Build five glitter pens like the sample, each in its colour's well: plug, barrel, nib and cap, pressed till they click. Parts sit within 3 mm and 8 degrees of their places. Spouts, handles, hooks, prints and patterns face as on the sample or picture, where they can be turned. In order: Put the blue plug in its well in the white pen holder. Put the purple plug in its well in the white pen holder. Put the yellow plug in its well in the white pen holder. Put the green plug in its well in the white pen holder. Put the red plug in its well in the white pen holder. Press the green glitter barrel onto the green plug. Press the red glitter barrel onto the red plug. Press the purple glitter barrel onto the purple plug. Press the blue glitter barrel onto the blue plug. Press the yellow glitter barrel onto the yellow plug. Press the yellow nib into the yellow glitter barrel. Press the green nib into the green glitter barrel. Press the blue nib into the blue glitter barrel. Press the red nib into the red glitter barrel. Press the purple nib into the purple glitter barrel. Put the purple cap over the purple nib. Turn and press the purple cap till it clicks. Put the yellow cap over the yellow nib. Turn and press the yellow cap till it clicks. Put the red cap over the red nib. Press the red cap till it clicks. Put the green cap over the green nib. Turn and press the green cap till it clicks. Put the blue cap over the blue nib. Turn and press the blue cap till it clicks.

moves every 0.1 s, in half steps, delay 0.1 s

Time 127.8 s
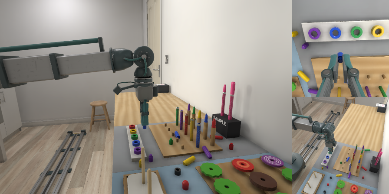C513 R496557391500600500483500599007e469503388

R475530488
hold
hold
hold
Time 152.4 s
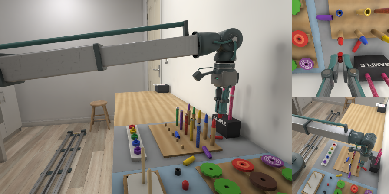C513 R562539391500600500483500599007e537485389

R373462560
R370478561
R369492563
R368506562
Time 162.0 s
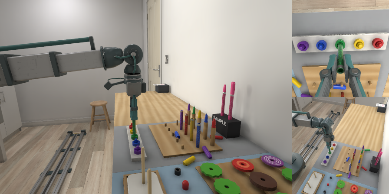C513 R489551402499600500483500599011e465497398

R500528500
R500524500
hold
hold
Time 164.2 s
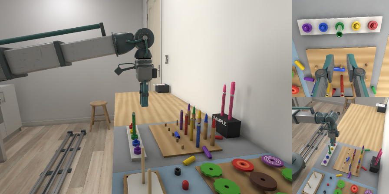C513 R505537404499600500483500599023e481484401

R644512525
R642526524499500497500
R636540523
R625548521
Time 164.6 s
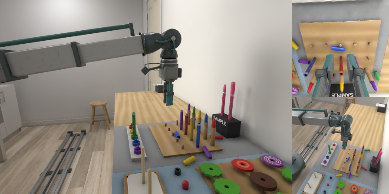C513 R529540409499600500483500599023e505486405

R598546518501500498500
R569540511
R536524506
R515510502
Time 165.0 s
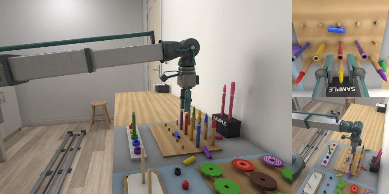C513 R542547411499600500483500599023e518492407

hold
hold
hold
R500518500
R498538499
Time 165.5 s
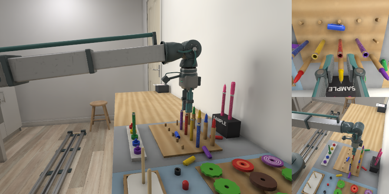C513 R543547411500600500483500599023e518493407

R498554499
R500556500
R500542500
R500528500
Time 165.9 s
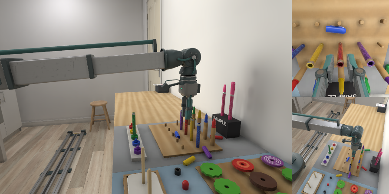C513 R543556411500600500483500599023e518501407

R500516500
hold
hold
R500500500500500500476
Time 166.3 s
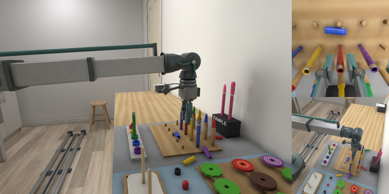C513 R543558411500600500483500599023e518502407

hold
hold
hold
hold
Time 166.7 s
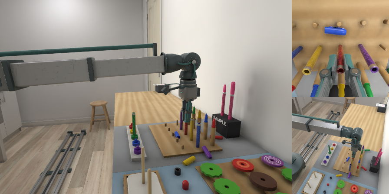C513 R543558411500600500483500599012e518502407

hold
R500498500
R500490500
R500476500
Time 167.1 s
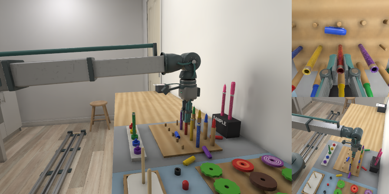C513 R543558411500600500483500599011e518502407

R500450500
R495430502
R463428509
R425440520
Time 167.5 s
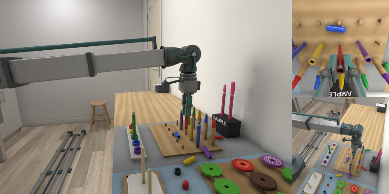C513 R542548411500600500483500599011e517493407

R387464531
R370482538
R360496542
R359502541
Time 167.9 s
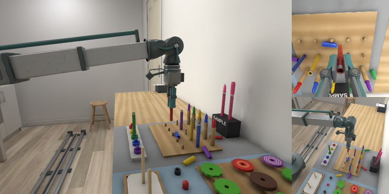C513 R522543417500600500483500599011e497490412

R359508541
R361512540
R367516538
R378518535
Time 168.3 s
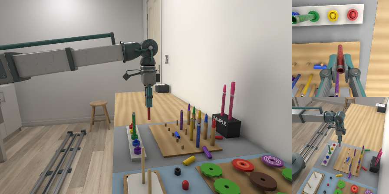C513 R499545423500600500483500599011e474491417

R405518527
R434516521
R465510510
hold
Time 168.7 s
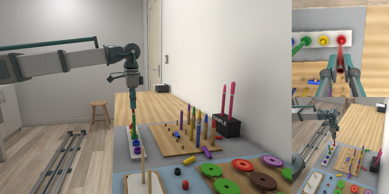C513 R485548427500600500483500599011e461494420

hold
hold
hold
R500506500
R498514499
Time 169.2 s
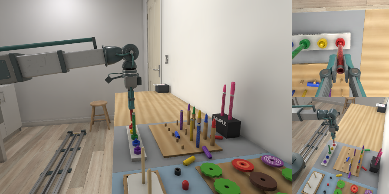C513 R485548427500600500483500599011e461494420

R498520499
R498520499
R500520500
R500520500
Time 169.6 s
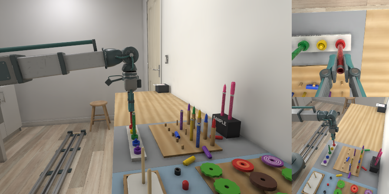C513 R484551427500600500483500599011e461497420

R500524500
R500530500
hold
hold
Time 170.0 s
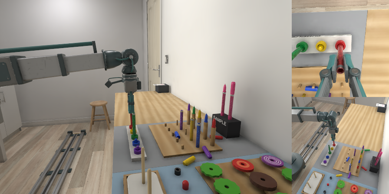C513 R484553427500600500483500599011e461498420

hold
R500508500
R500500500
R500498500
R500498500500500500512
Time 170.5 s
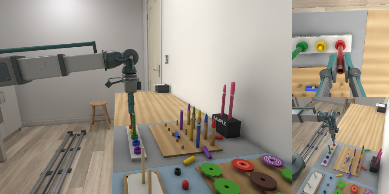C513 R485553427500600500483500599011e461498420

hold
R500498500
hold
R500496500
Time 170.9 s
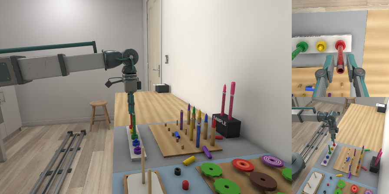C513 R485552427500600500483500599023e461498420

R500480500
R502456501
R512426500
R530410499
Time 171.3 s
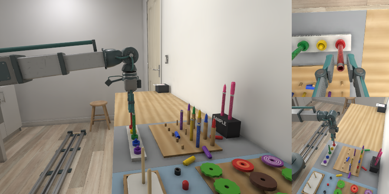C513 R485548427500600500483500599024e461493420

R569430495
R607464493
R636500490
R645516491
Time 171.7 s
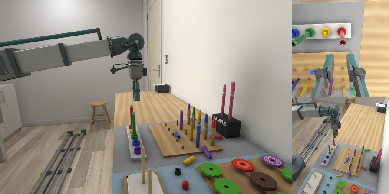C513 R496538427500600500483500599023e476485420

R645524491
R645528491
R643532490
R638534490
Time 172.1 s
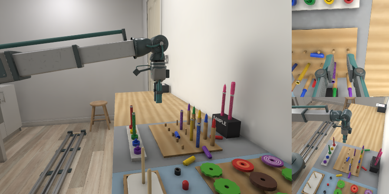C513 R520542425500600500483500599023e500488419

R616532493
R587524496
R550514496
hold
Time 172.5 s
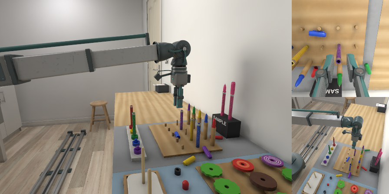C513 R539547424500600500483500599023e516492418

hold
hold
hold
R500518500
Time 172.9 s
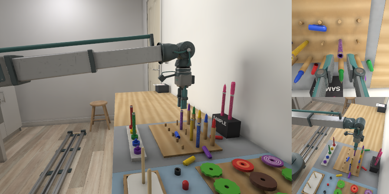C513 R541547424500600500483500599023e516492418

R500538500
R500554500
R500556500
R500542500
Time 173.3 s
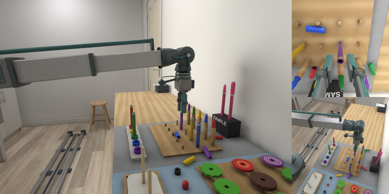C513 R541554424500600500483500599023e516499418

R500528500
R500516500
hold
hold
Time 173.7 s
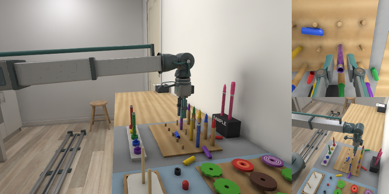C513 R541558424500600500483500599023e516502418

R500500500500500500476
hold
hold
hold
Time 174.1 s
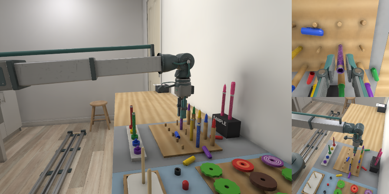C513 R541558424500600500483500599012e516502418

hold
hold
R500498500
R500490500
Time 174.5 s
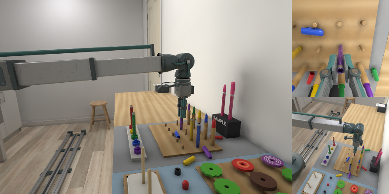C513 R541558424500600500483500599011e516502418

R500478500
R500454500
R497430498
R480414482
